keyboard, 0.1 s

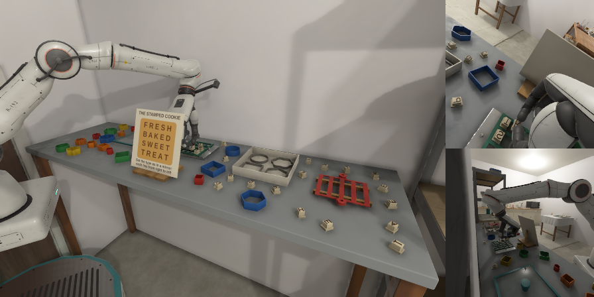R -128 328 789, 13 99 1, -38 6 -92, 2, tips 24 49 155, 26 81 157, 9 64 89, -15 61 80, -31 59 72. Base. Camera 1189, -1 39 92, 100 2 0

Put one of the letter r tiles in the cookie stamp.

> f3 x2
